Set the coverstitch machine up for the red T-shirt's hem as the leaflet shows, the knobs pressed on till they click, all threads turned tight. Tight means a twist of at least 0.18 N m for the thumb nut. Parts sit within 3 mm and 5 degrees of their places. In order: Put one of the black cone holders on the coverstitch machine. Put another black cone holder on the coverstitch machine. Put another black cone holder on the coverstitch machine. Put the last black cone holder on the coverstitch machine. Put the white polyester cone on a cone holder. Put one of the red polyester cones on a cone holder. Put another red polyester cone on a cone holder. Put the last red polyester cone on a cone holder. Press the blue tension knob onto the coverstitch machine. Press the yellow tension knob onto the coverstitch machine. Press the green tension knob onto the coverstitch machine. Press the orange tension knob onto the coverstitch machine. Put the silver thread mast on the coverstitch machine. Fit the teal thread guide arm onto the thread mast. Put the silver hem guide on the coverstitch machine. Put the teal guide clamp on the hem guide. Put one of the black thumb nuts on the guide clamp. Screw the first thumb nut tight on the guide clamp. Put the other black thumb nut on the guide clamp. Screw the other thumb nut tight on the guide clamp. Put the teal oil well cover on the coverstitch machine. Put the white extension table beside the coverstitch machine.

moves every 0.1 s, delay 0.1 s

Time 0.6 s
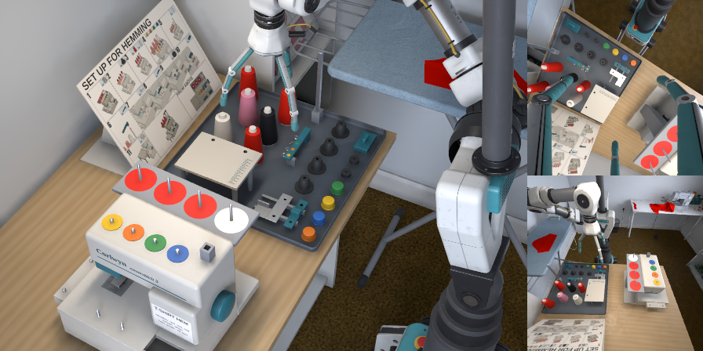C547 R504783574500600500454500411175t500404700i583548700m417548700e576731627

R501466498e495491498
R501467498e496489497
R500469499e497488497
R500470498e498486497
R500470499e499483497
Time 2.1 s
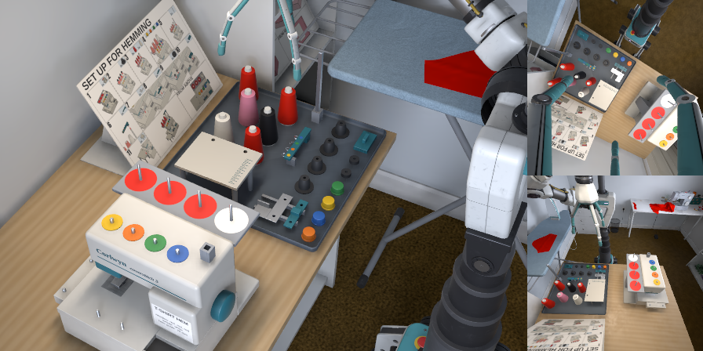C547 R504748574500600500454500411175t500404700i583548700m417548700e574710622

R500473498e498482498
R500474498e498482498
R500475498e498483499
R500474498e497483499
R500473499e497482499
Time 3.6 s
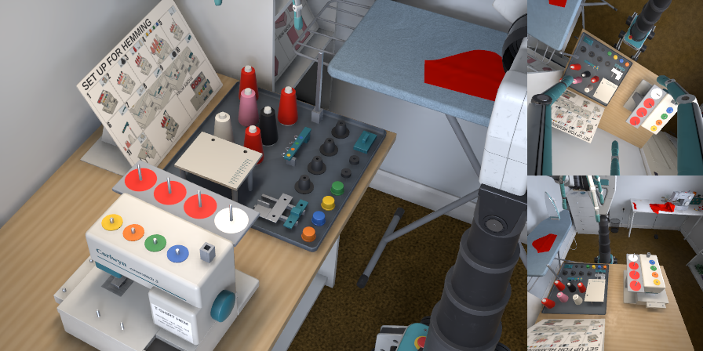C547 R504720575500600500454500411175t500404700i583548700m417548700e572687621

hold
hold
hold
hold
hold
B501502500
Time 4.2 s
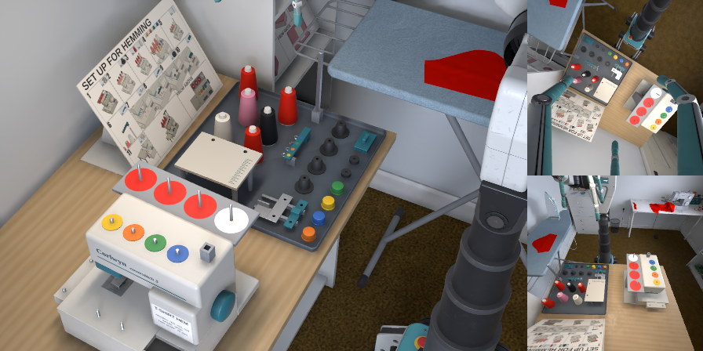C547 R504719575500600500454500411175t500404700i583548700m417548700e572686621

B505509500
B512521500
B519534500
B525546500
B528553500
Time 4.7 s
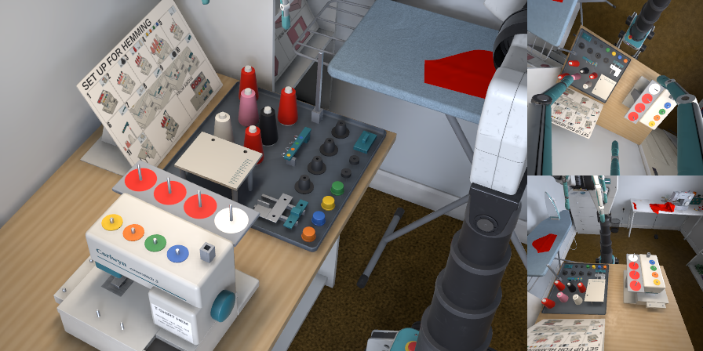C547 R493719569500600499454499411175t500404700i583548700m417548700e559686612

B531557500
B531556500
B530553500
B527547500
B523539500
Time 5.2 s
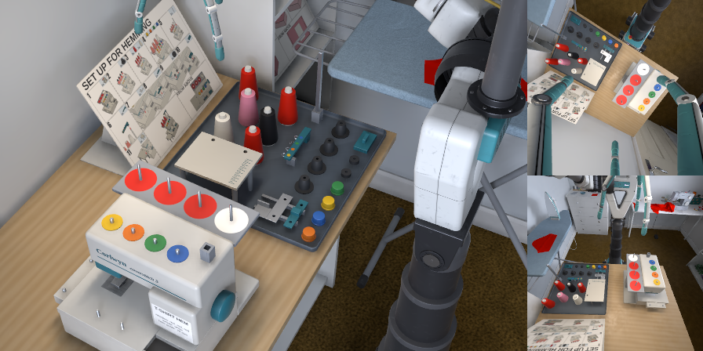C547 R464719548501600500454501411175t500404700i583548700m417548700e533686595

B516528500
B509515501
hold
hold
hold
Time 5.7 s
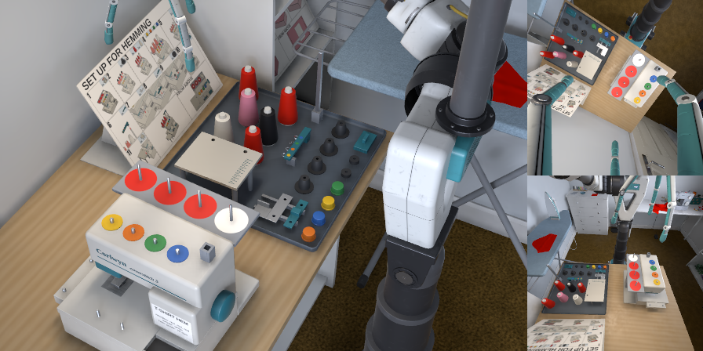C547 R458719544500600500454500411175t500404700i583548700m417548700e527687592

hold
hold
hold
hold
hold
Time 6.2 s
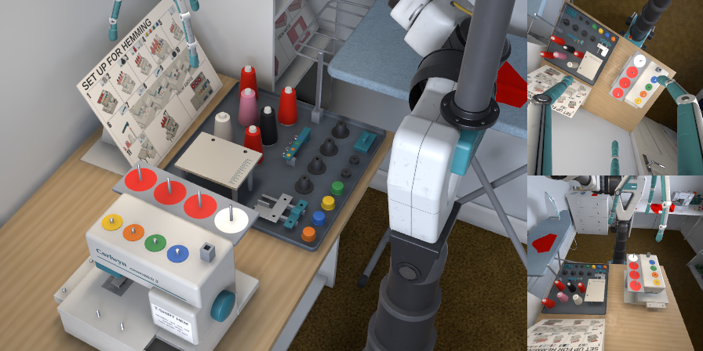C547 R458719544500600500454500411175t500404700i583548700m417548700e526686591

hold
hold
hold
R501499498e504493501
Re512479500
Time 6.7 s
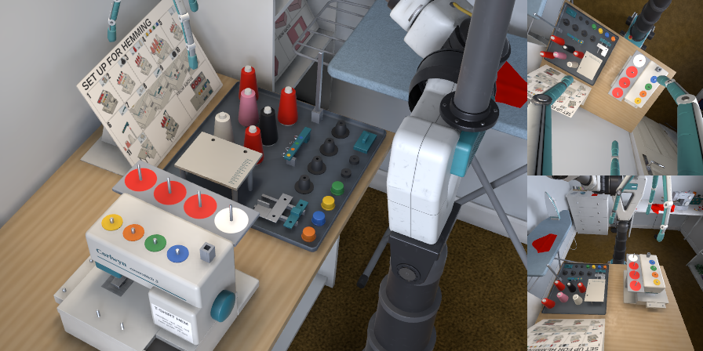C547 R458719544500600500454500411175t500404700i583548700m417548700e526686591

Re519465498
Re524457495
Re525455491
Re524455486
Re523456482
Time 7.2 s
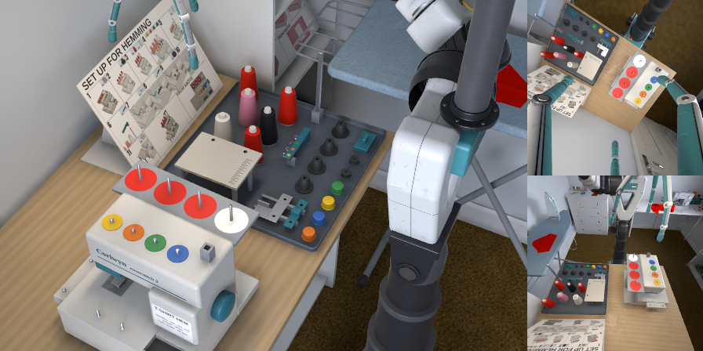C547 R458719544501600500454500411175t500404700i583548700m417548700e534670588

Re522457478
Re521458475
Re519460471
Re518462468
Re516465465
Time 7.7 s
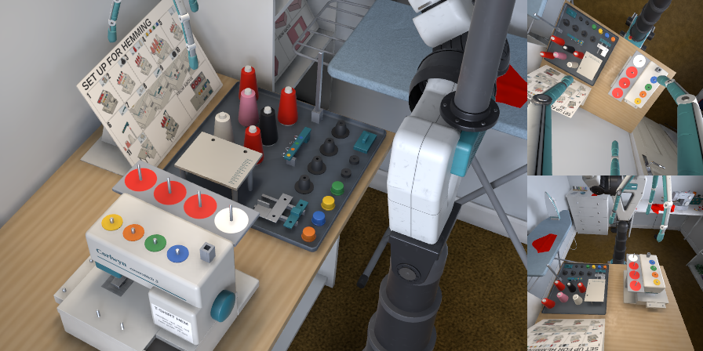C547 R458719544501600500454500411175t500404700i583548700m417548700e543653577

Re512474471
hold
hold
hold
hold
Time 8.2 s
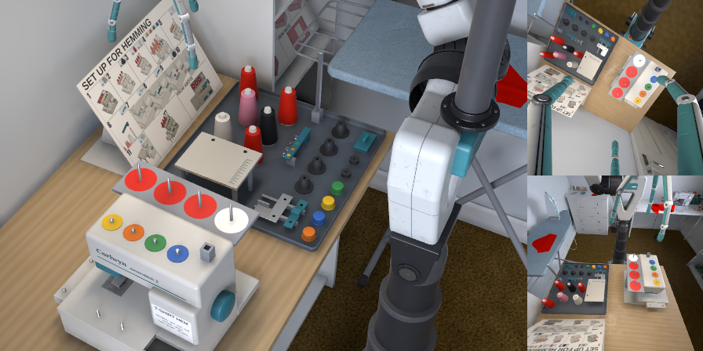C547 R458719544500600500454500411175t500404700i583548700m417548700e546646570

hold
hold
R506491499e503502507
R513484502t500503500i498499500m502499500e508503515
R529487509t500508500i493496500m507496500e523501525
R543498516t500512500i490494500m510494500e536500532
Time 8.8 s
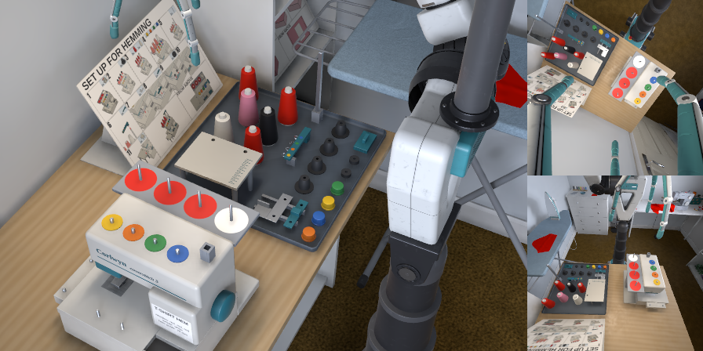C547 R461716545500600500454500411171t500408700i580546700m420546700e548646573

R552517521t500511500i490495500m510495500e544503539
R553533523t500511500i491495500m510495500e541514548
R548546522t500511500i491495500m509495500e535521549
R542554521t500511500i491494500m509494500e530524544
R538558519t500511500i491494500m509494500e528523537
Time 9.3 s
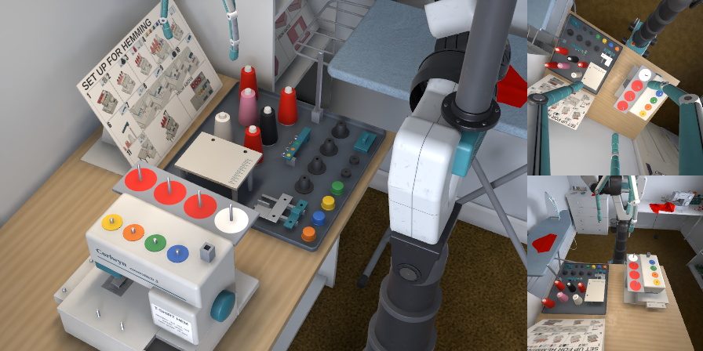C547 R480728555500600500454500411132t500428700i563537700m437537700e564651590

R537560517t500511500i490494500m509494500e526522532
R536561516t500511500i490495500m510495500e524523530
R534562516t500511500i490495500m510495500e522524529
R533563517t500511500i490494500m510494500e520526528
R532563517t500511500i490494500m510494500e518535532
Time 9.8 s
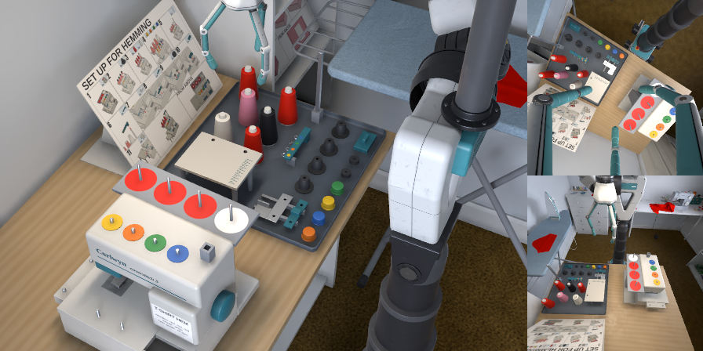C547 R494753562500600500454500411095t500447700i547527700m453528700e574659602

R531564517t500512500i490494500m510494500e517546537
R530564516t500512500i490494500m510494500e517558541
R529564517t500512500i490494500m510494500e519565540
R529564516t500512500i489494500m511494500e522573539
R529565517t500512500i489494500m511494500e525575534
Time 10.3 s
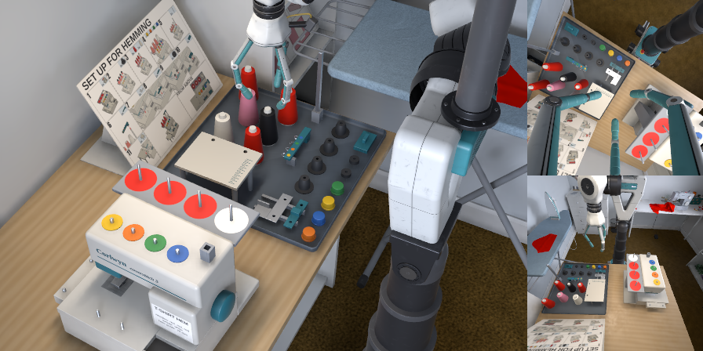C547 R507782570501600500454500411052t500469700i529517700m471517700e580681616

R528565516t500506500i495497500m505497500e527574528
R527565517t500503500i495497500m505497500e529570521
R527565517t500505499i494497499m506497499e530565515
R526566517t500512497i486492496m514492496e532561511
R525566518t500499500i500499500m501500500e533555507
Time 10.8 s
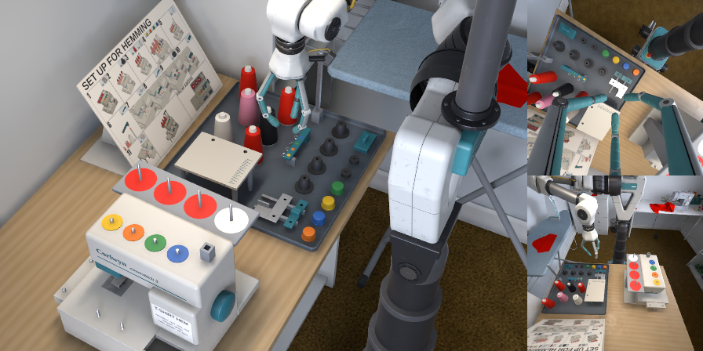C547 R517806577501600500454500411028t500480698i518511698m482511698e590708625

R524566518i504502501m496502501e530550504
R522566519
R520567519e522536499
R517567520e517533498
R512566520
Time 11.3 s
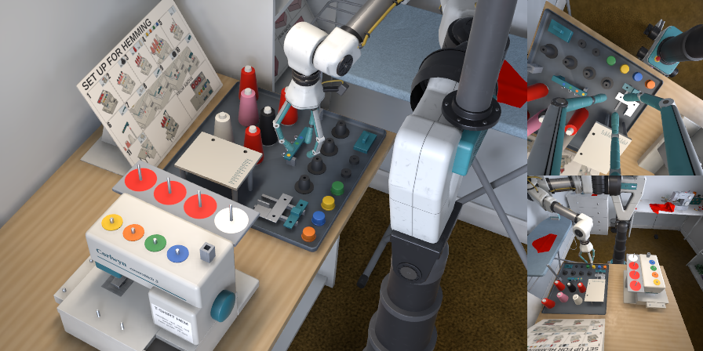C547 R525833585501600499454500411037t500474700i522512699m478512699e598725626

R507563519
R502553514501500501500
R499540508
R499524503
hold
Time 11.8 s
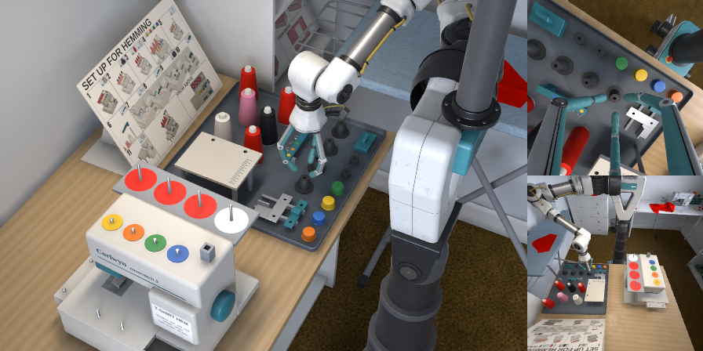C547 R526854591500600500454500411037t500474700i522512699m478512699e596733625

hold
hold
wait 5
R500497497
hold
hold
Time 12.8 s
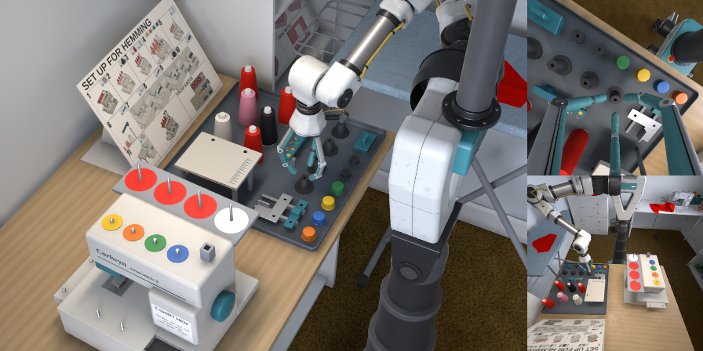C547 R526855591500600500454500411037t500474700i522512699m478512699e596733625

hold
hold
R500505498
R500511498
R500520499
R500524499t500503500i498499500m502499500
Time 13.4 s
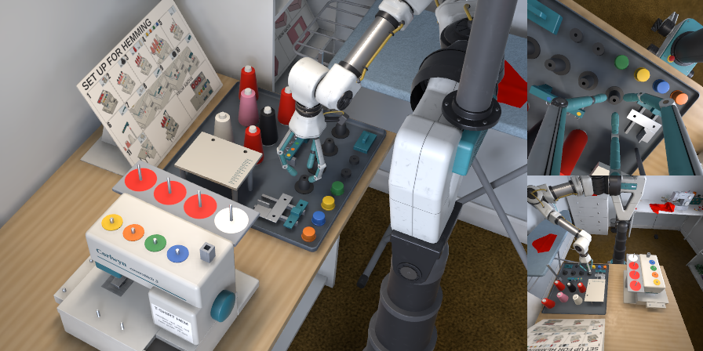C547 R526858590500600500454500411037t500475700i522512699m478512699e594735625

R500524499t500505500i496498500m504498500
R500520499t500505500
Rt500505500i496498500m504498500
Rt500505500i496498500m504498500
R500501498t500505500i496498500m504498500
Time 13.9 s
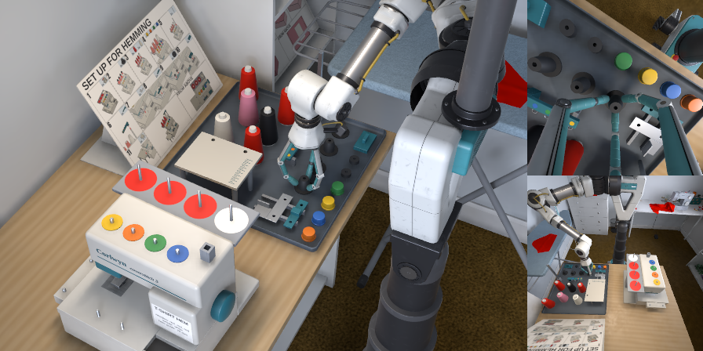C547 R526865590500600500454500411025t500482700i517510699m483510699e592738624

Rt500502499i498499499m502498499
Rt500505498i493495497m507495497
Rt500510496i488493495m513492495
Rt500511496i487492495m514492495
R501499499t500510497
hold
R501497499
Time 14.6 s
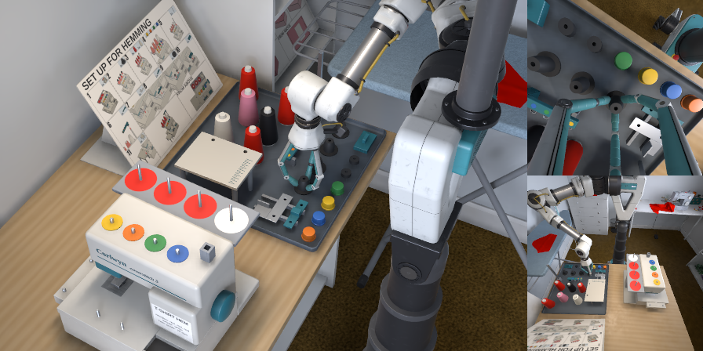C547 R526865590500600500454500411022t500484699i516509699m484509699e591738624

R500489498
R499478496
R494463488
R489452478
R483445467500501500500
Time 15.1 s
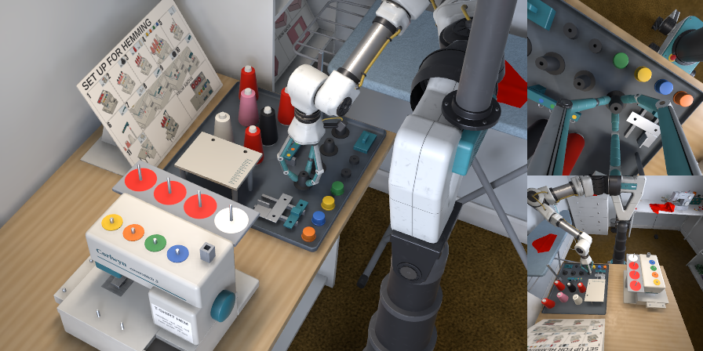C547 R525856588500600500454500411022t500484699i516509699m484509699e593735625

R479443460
R477443455500501499500
R477444452500501499500e464484499
R476445451i487493495e459481498
R476445451500501500500
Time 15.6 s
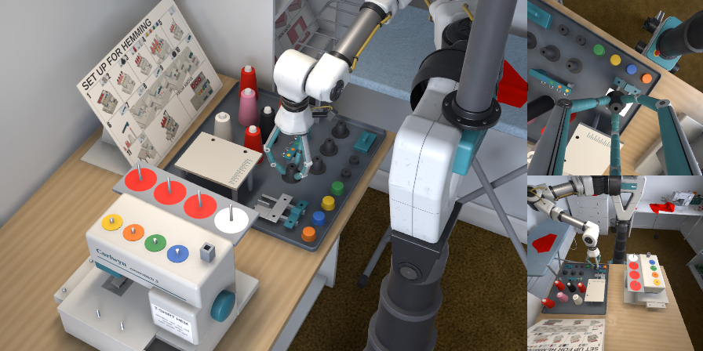C547 R516834571500600500452500412022t500484699i516509699m484509699e582730625

R476446451
R476445451500501500500
R476445451
R475445450500501499500
R475446450e450467482
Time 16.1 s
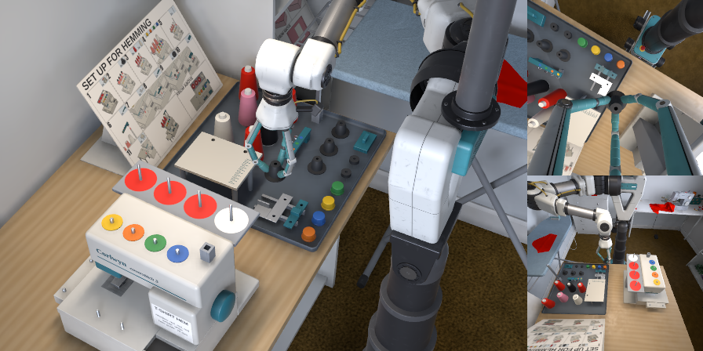C547 R506812552500600501451500413022t500484699i515509699m484509699e561721621

R475447450500502500500
R475447449
R475449448
R474452446
R473457444499501500500e455472463
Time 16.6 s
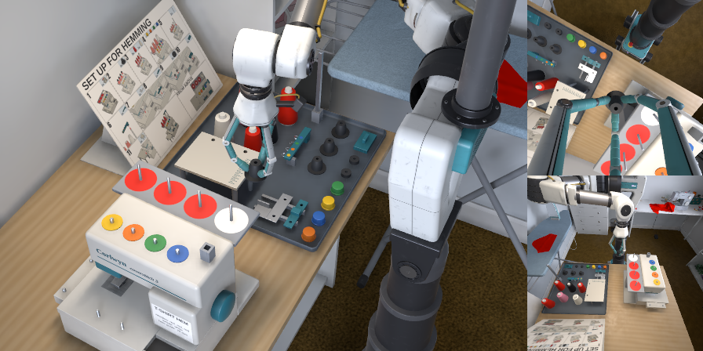C547 R495792532500600501450501414022t500484699i515509699m484509699e540707610

R471471441e453480458
R472487442e455488457
R478504454e464502466
R486515470500500500500i487493496m514493495
R494515485
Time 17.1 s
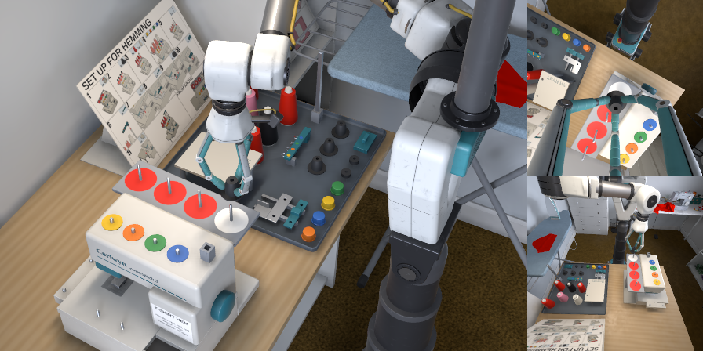C547 R484788512500600501449501414022t500484699i516509699m484510699e523703594

hold
R500503498
hold
hold
hold
hold
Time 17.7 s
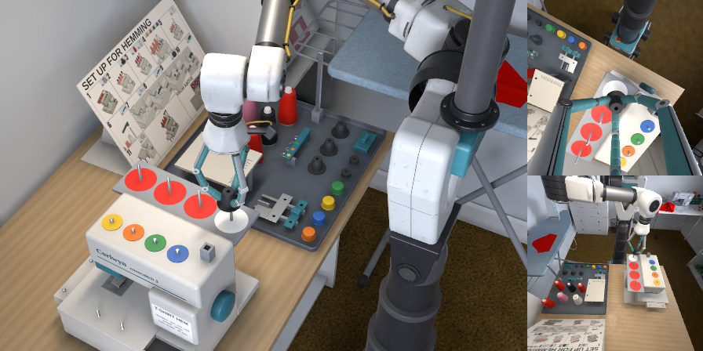C547 R484789511500600500449500414022t500484699i516509699m485510699e521705594

R502505500
R503512501501500499500
R504522501
R502529499
R501531498t500508498i486494495m514492495
R501530499
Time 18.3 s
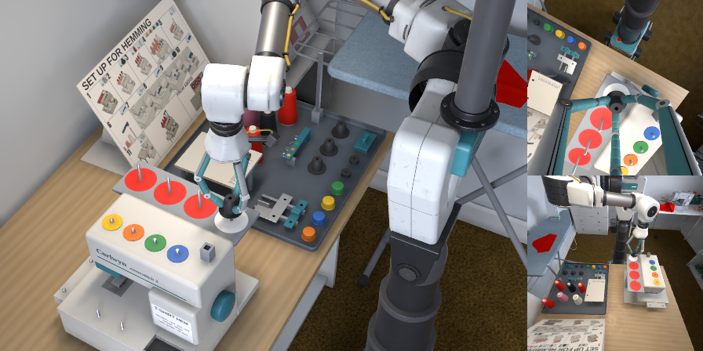C547 R485798512501600501449502414022t500484699i516510699m485510699e520710593

R501520499
hold
hold
hold
hold
hold
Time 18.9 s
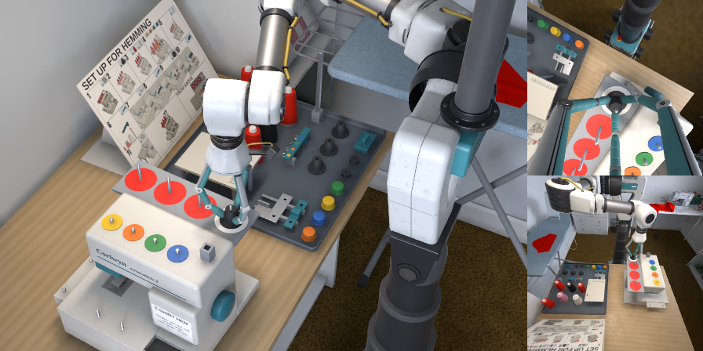C547 R485803512501600501449501414023t500484699i515510699m484510699e520713593

Rt500506498i490495497m511495496
R500500499500499500500t500502499i497498499m504498499
Rt500499500i501500500m499500500
R500500499500500500500t500499500i501501500m499501500
R501499499500501500500t500498500i501501500m498501500
R501497498t500498500i502501500m498501500
R501489498t500496500i503502500m497502500
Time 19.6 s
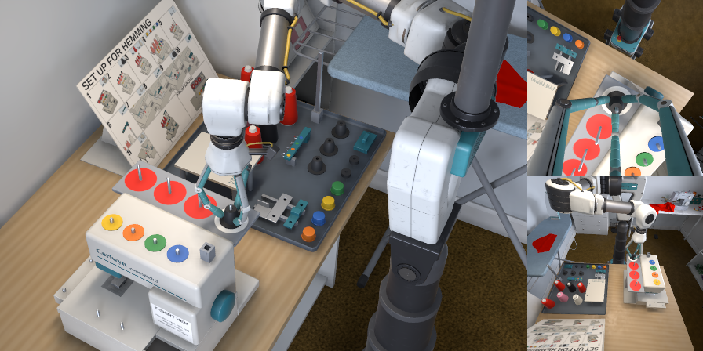C547 R485803512501600501449501414029t500480699i518512699m481511699e520713594

R501480498t500496500i502501500m498501500
R501471499t500497500
R502466502t500497500i502500500m498501500e508477505
R508466514
R516471528
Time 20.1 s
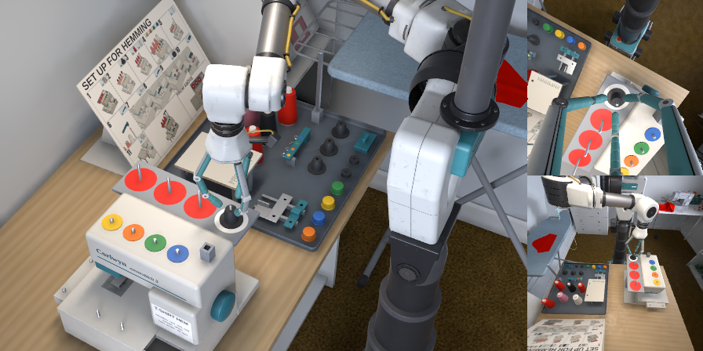C547 R486792514501600501449501414037t500475699i522512699m478513699e522707595

R525486544
R530502554500499500500
R532518557
R531528557
R530534555e559522537
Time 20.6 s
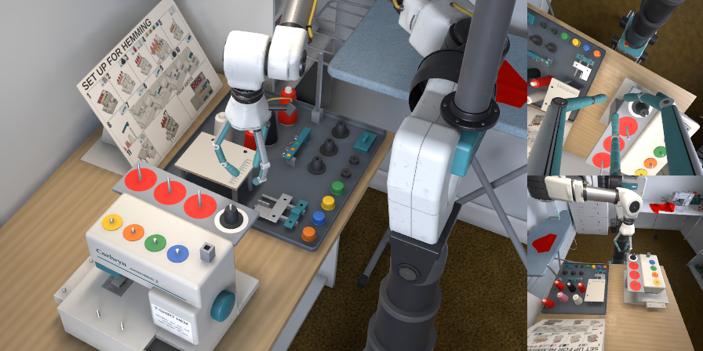C547 R496794533500600500449500414037t500475699i522512699m478513699e542709611

R530536554501499500500
R530538553
R529538552
R529539552500499500500
R529539553
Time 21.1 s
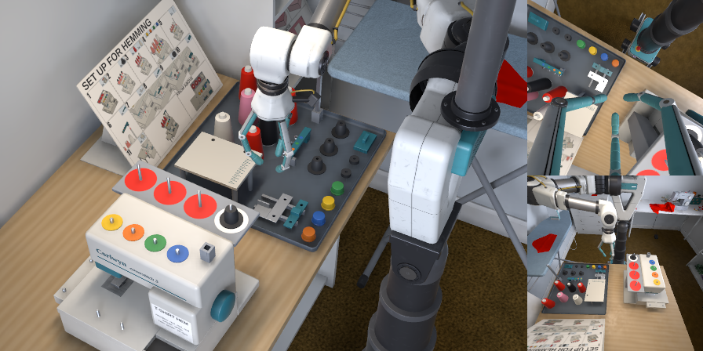C547 R509811558500600500450500413038t500475699i522512699m478513699e566718622

R529539553500498500500e568517513
R530539553
R530539553
R529538553
R529539553501499501500
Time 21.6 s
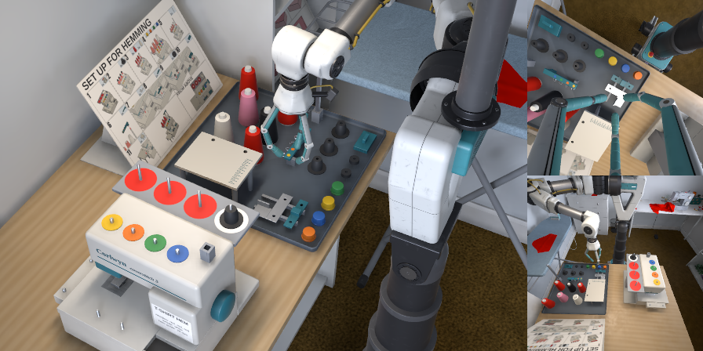C547 R520827579501600500452500412038t500475699i522512699m478513699e591725626

R529539554
R529540553
R528541551501499500500
R526543547
R523544541e518503497
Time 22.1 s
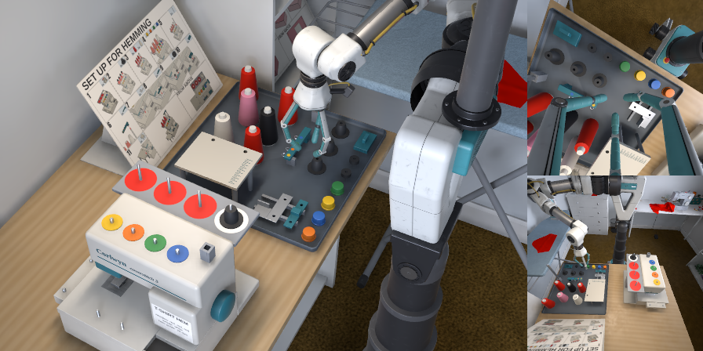C547 R531842598500600500453500412038t500475699i522512699m478513699e608729624

R517541529
R511534518
R505521507
R502510502
hold
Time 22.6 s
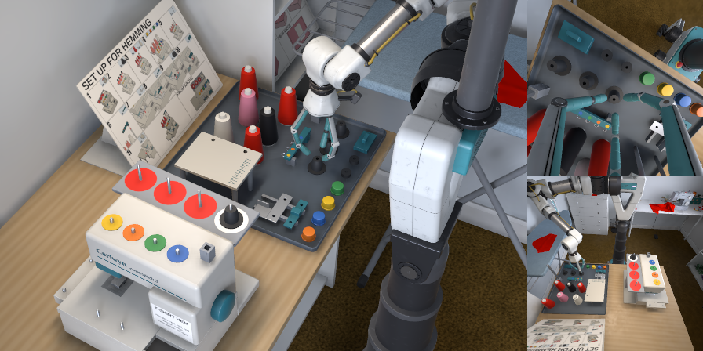C547 R535855607500600500453500412038t500475699i522512699m478513699e609730624

hold
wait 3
R500509499
R500520499t500501500i498499500m501499500
R499529500499499500500t500504500i497498500m503498500
R499529500i497498501e491516499
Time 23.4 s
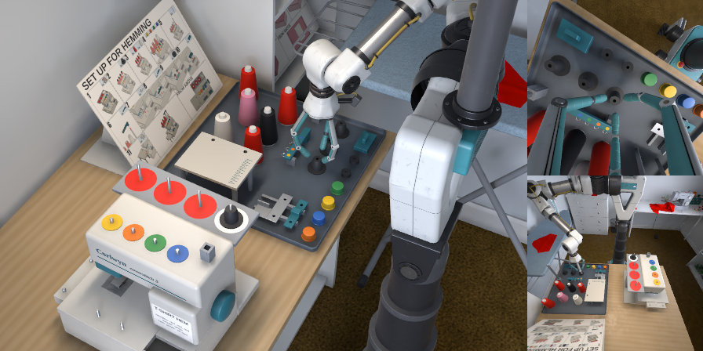C547 R535858607500600500453500412036t500476699i521512699m479513699e606732624

R500521500t500503501i497498501m503498501e496512499
Rt500503500i496498500m503498500
Rt500504500i495497499m504498500
Rt500505500i495497500m504497500
R500499499t500501500i498499500m501499500
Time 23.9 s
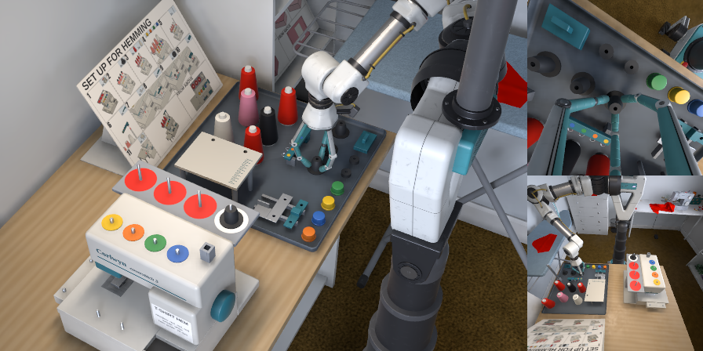C547 R535865607500600499454499411025t500481699i516509700m483510700e605735624

Rt500504498i493496497m507496497
Rt500508497i488493495m512493495
Rt500511496i486492494m514492494
R500493498t500510497m513493495
R500484498
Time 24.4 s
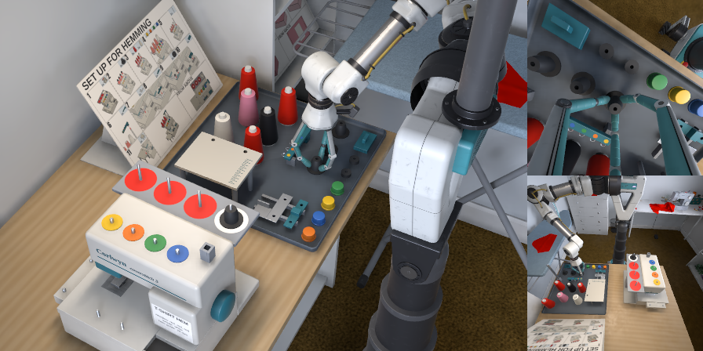C547 R535865607500600499454500411022t500483699i515508699m484509699e605735624

R493471494i487494495m513492495
R484460487
R471452479
R462449472500501500500
R456449468
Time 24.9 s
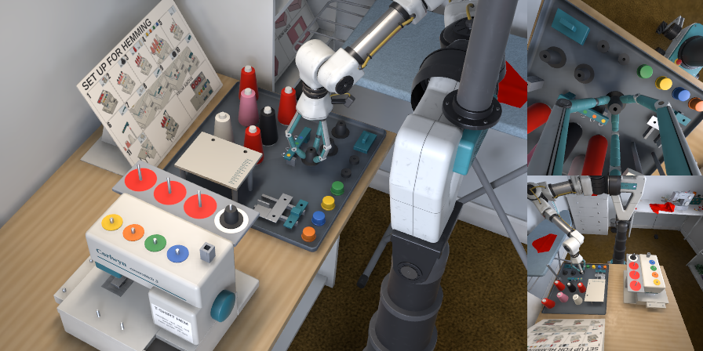C547 R527851602500600499454499411022t500483699i515508699m484509699e604732625

R453451465e462489504
R452453464
R450453464500501500500
R450454464
R450455463
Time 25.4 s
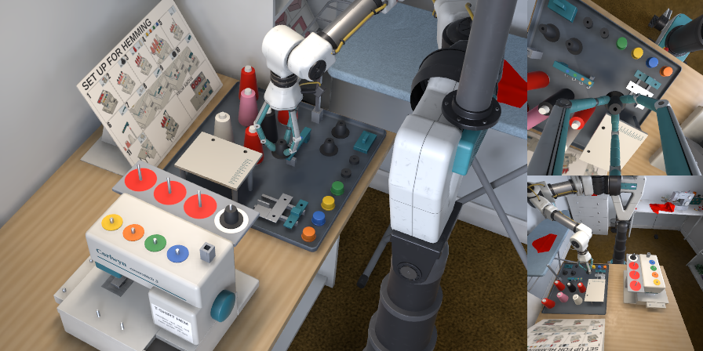C547 R508832589500600500452499412022t500483699i515508699m484509699e586728625

R451455463500501500500
R450455463e446481491
R450455463500501500500e446481488
R450455463e448480486
R450454463499501500500
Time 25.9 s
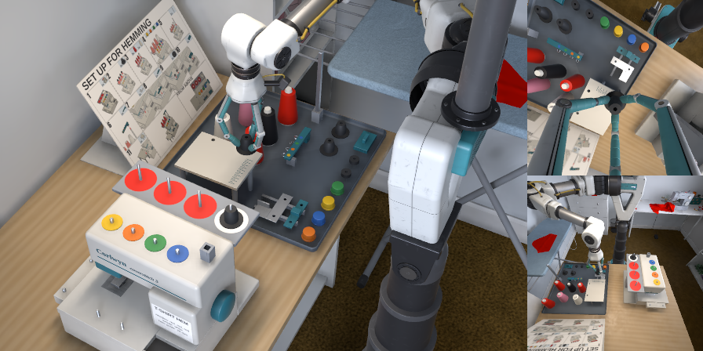C547 R488815575500600500451500413022t500483699i515508699m484509699e564722622

R450454463
R451454463500501500500i486495495
R451455463500501500500e451478474
R450456463e452477471
R449456463500501501500
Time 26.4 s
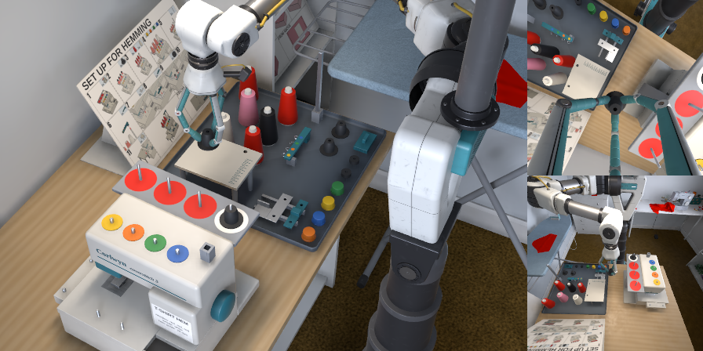C547 R465795559500600499450499413022t500483699i514509699m483509699e543713612

R448459462
R447462460500501501500
R447473460
R446486460500501500500i487493496m514492495e453497453
R454502466e462503459
